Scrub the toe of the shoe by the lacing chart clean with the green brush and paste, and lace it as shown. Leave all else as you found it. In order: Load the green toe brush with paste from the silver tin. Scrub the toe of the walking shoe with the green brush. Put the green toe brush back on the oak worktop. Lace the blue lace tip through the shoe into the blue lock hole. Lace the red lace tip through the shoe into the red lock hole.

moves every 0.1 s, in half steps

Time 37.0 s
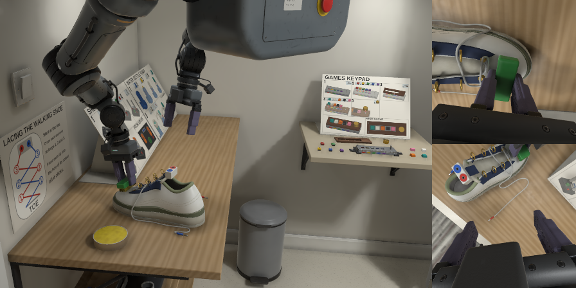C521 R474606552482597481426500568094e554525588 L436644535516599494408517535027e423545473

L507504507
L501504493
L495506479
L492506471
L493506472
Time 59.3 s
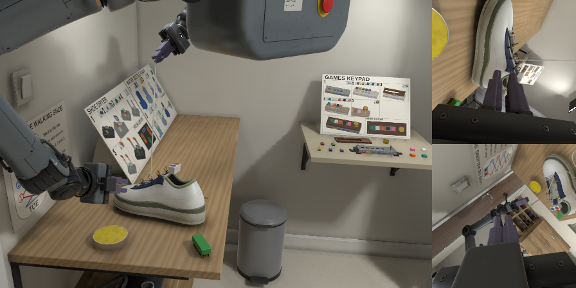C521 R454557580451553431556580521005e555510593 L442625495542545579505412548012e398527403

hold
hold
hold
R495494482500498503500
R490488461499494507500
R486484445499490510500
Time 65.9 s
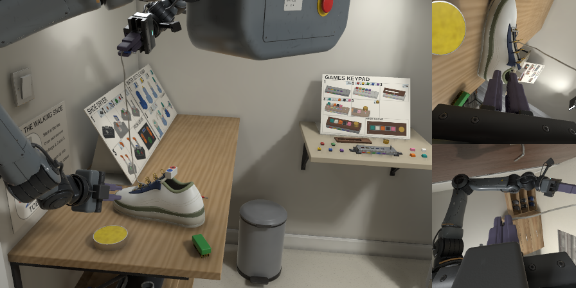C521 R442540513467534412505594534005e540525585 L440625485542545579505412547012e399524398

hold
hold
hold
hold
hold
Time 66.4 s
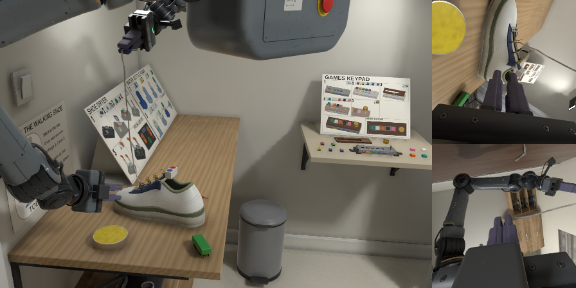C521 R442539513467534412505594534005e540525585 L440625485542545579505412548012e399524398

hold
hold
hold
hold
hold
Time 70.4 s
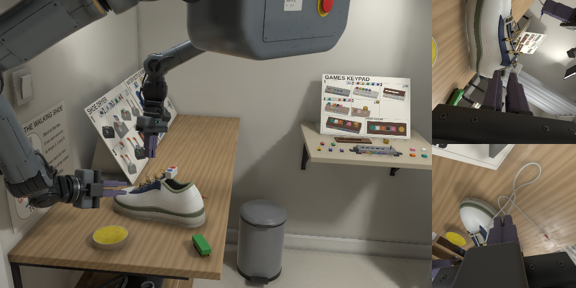C521 R449635560493597476570522568005e517529571 L441630501573528562502408539012e400537422

R469524399 L507520554508530483500
R470508403 L509522552505522486500
R473502414 L510524548503516491500
R478502427 L510522539501510496500
R483504440 L507518528503506497500
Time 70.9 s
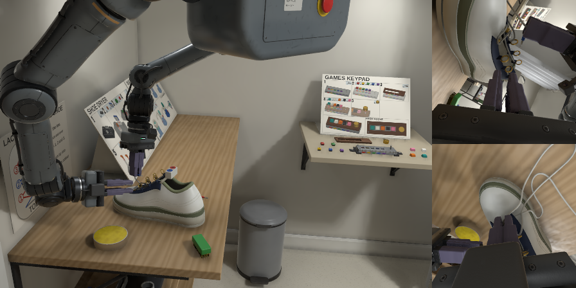C521 R441638535493597477570521569005e510534561 L443636515587516547498406534012e412551443

R490512461 L503510514501504499500
R498518479 L502504504
R501512490
hold
hold
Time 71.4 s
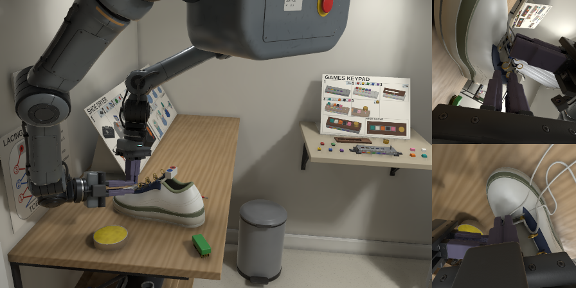C521 R440641529493597477570522569005e508537557 L444637516588515546498406534012e416553447

hold
R501500501504502504500e507496513 L503500500
R501500501510504510500 L507500501
R501500501513504512500 L510500501
R501500499510504512500 L510500498
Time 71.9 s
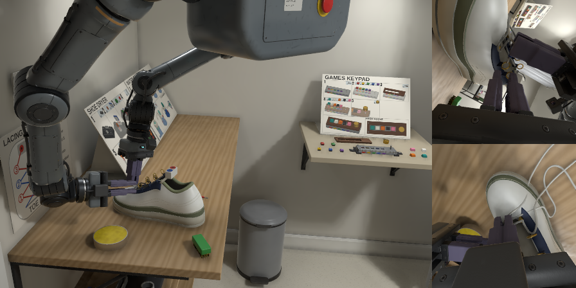C521 R440641529485598484570521568005e511537561 L445637517588515546498406534012e415553446

R503500497504506504500 L508500500
R507500496497508494500 L510500501
R508500494495508490500 L510500501
R511502494495510487500 L508500500
R511502491494510486500 L510500501
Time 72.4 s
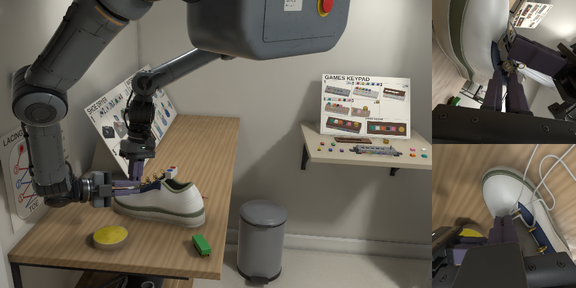C521 R443641528490598483577518562005e512538560 L448637517588515546498406534012e415553446

R510500493494510489500 L509500503
R507500496495510490500 L507500504
R507502496495510490500 L510500504
R505500494496506493500 L510502504
R505500494496504496500 L509502503
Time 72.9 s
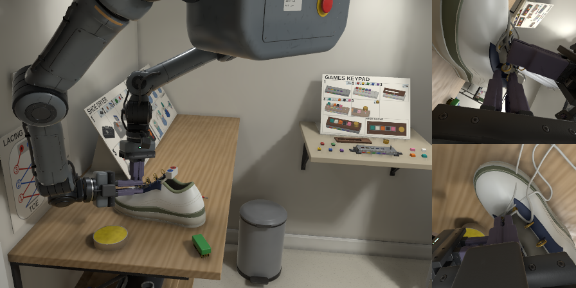C521 R444641527497598480582514555005e509538557 L450637517588515546498406534012e415553446

R504500496497502497500 L509500503
L507500504501500499500
L504500504
hold
hold
L501500501500500500495
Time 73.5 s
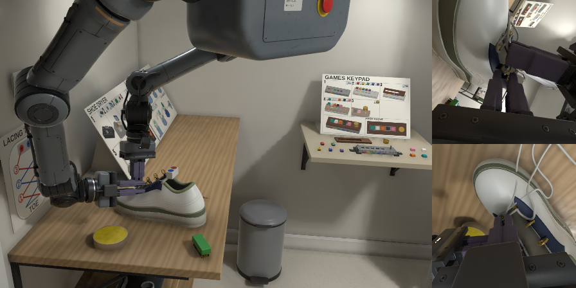C521 R445641526498598479583514554005e509538557 L451637518588514546498406533012e416553446

hold
hold
hold
R499500501
L499500501500500500497
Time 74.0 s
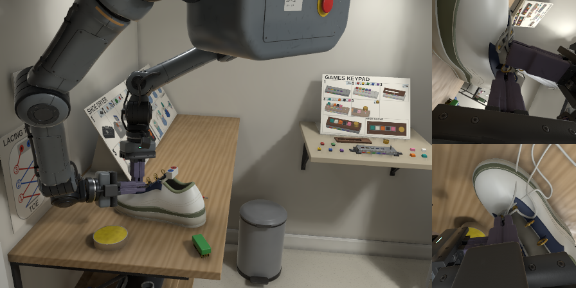C521 R445641527497598479583514554005e509538557 L451637518588514546498406533004e416553446

hold
hold
R500500500500500500510
R500500500500500500508
hold
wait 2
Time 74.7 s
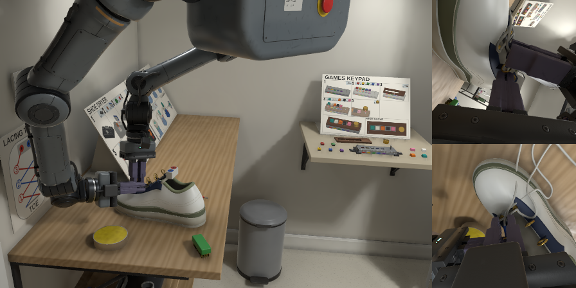C521 R445641526498598479583514554013e509538557 L451637518588514546498406534002e416553447

hold
R500494503
R500484506
R499476507 L500500500499500499500
R500476506 L501498499497502497500
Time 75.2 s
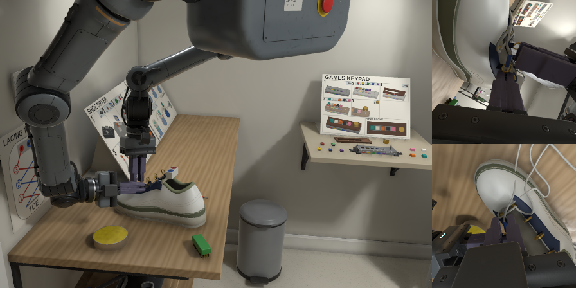C521 R445638527497598479583514554013e510537559 L451637518588514545497406534002e416553447

R500482503 L503496494493502496500
R500492503 L504494490490504493500
L507492487490504490500
L507490487488506489500
L507488487488506489500
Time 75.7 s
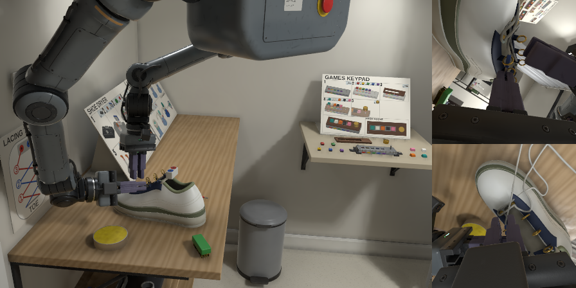C521 R445636528498598479583514554013e510536560 L453635515591511541491410543002e415552447

L504488490490504490500
L501492493493504493500
hold
hold
hold
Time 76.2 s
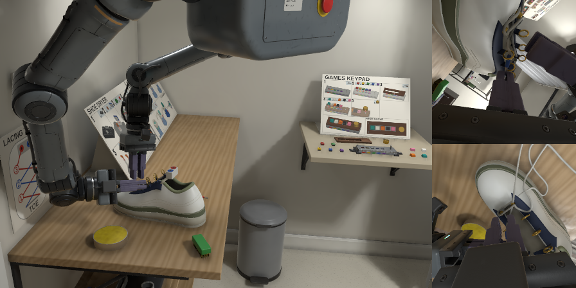C521 R445636528498598479583514554013e510536560 L453634514592509538489413548002e415552447

R504494507492504503500 L503494494
R507490513486508506500 L502488489
R512490517483508506500 L502488489
R509488514480508506500e538500530 L502488489
R510488515479508508500e538500530 L503488491
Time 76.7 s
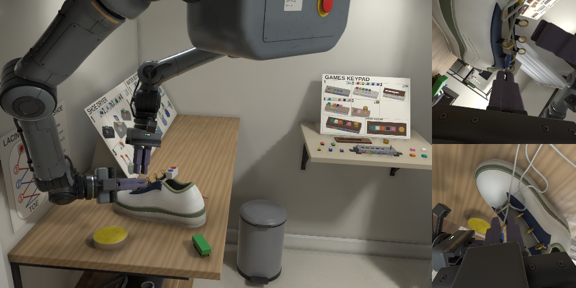C521 R447633531491593465585526546013e518537566 L454631511592509538489413548002e411549444

R510488518482508508500 L501486493
R510490515482508508500 L497480497
R510488515482508508500 L490472502497500500500
R509488517482508508500 L486464512492502506500
R509488517480508506500 L487460523489504512500
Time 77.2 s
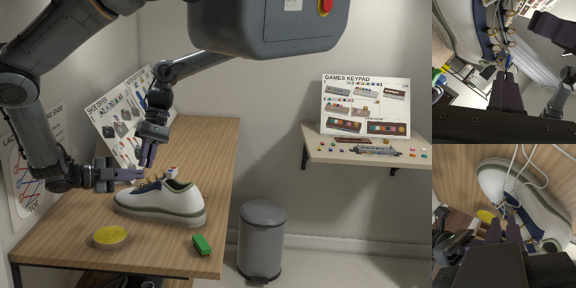C521 R450630536481585451586539533013e528538572 L452623513592514537492414551002e405542442

R509488517479508508500 L485460530485504513500
R509488517480510509500 L490466531485504513500
R510490515482510508500 L503484538485508513500
R510488515482508508500 L515506542485510510500
R510490515480508506500 L524520542486508509500
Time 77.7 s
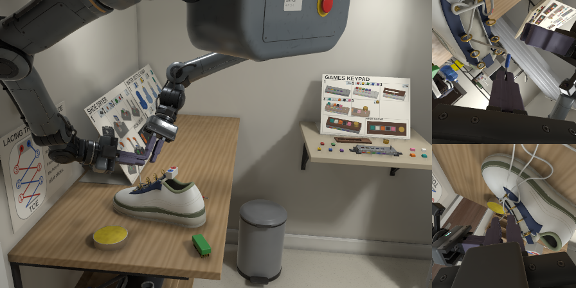C521 R452627540470573438585550518013e537540575 L452619523592529528505423563002e400532451

R507494510483508506500 L527524539489508509500
R501504499487504505500 L521524531490506507500
R496510493494502503500 L515518522492504506500
R494508492 L507510510
hold
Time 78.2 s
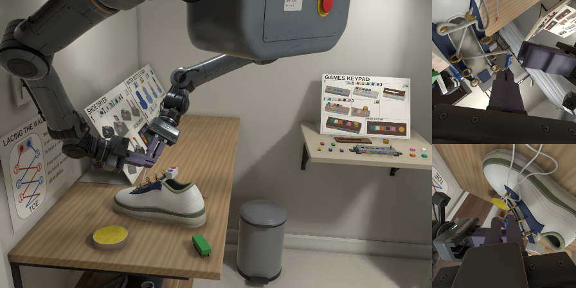C521 R452628540466567434584553511013e539543574 L456624529591535522512428568002e405533461

R500500500 L500500500
hold
hold
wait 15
R497508492497498500500
R494514483
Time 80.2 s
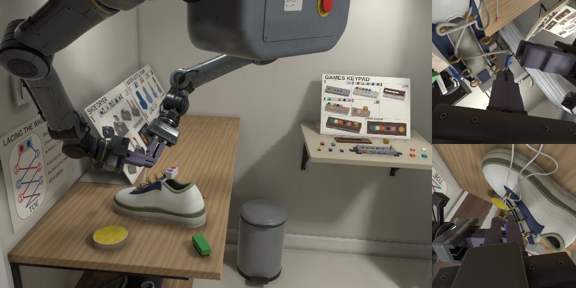C521 R452628539467567433584553511013e538543573 L457624529591535522511427568002e405533461

R491516480497498500500
R492514485
R497508492
R500504497
hold
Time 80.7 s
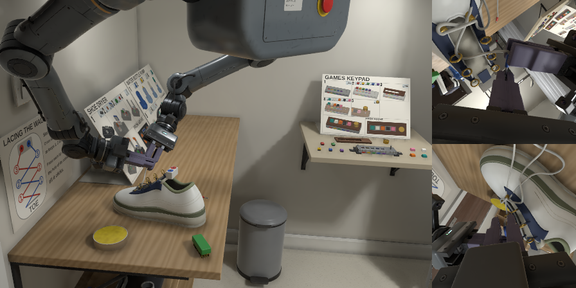C521 R451631536467566432584553511013e535544571 L456624529591535522511428568002e405533461

R500500500500500500487
hold
hold
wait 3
L500500500500500500510
hold
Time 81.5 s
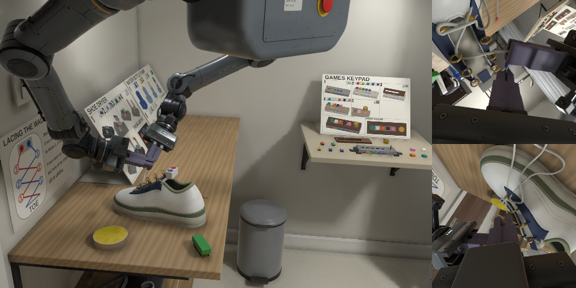C521 R451631536467566432584553511005e535544571 L456624529591535522511428568002e405533461

hold
hold
hold
hold
L497500500
L487496496
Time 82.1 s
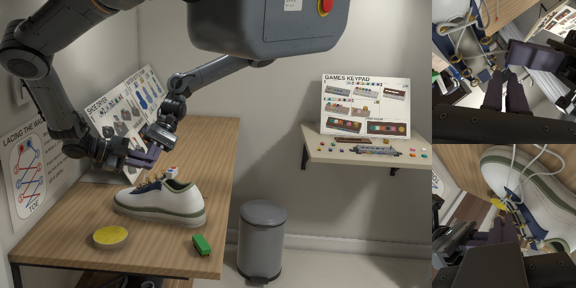C521 R451631536467566432584553511005e535544571 L456624529591535522511428568012e405533461

R500498500 L473492491
R499486501500500503500 L461494483500492500500
R502472504502498504500 L457500476499484499500
R503458503500498506500 L457508467499476499500
R503444500500498508500e533484526 L458514466499474499500
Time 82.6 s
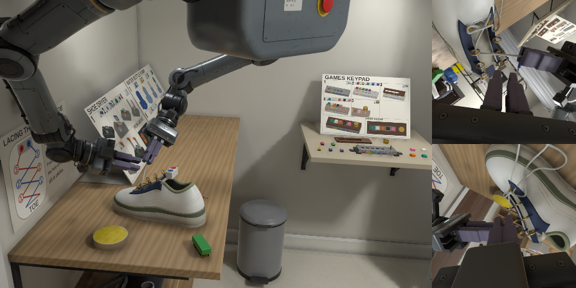C521 R451625537466565432582556512005e539543573 L446624523588535532503428569012e401532451

R507432493500496511500e542482528 L461512469500476497500
R507422487500496511500e546484524 L468510475500480497500
R508420477499496513500e544486520 L483506486500488500500
R508422469500496514500
R508422469502496513500 L500500500
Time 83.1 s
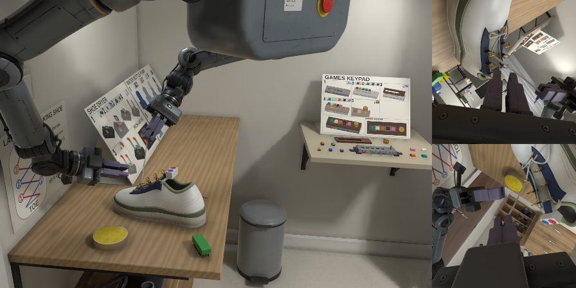C521 R453605532461562432575565516005e551539580 L440626518583534544493428569012e399534440

R508422469499496513500
R506422467499496513500
R508422469502496513500
R509420479502496516500e527480515
R514420491500496514500e530476515
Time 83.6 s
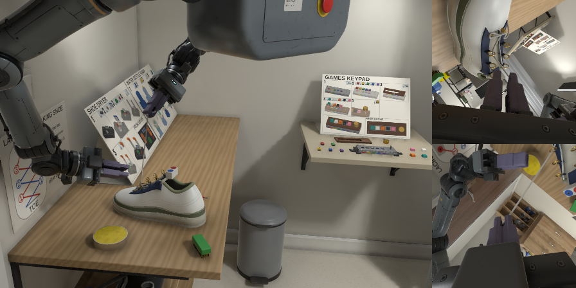C521 R455583524455558432565573519005e559535583 L439626518583534544493428569012e399534440

R520430516500496511500e534472516
R527444542500498508500e539468517
R529460563499498504500e540466516
R528476576500498503500
R528484578500498503500
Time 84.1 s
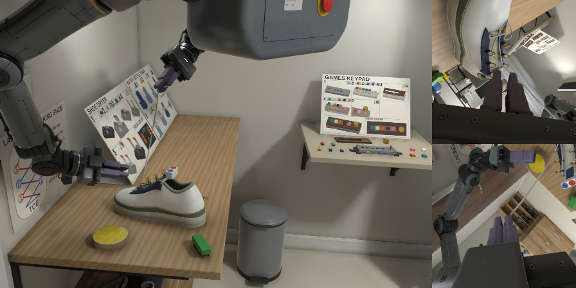C521 R462569536453555431559578521005e570527587 L440626518583534544493428569012e399534440

R528486578
R528486578500500503500
R526486580
R528486578
R526484577500498503500
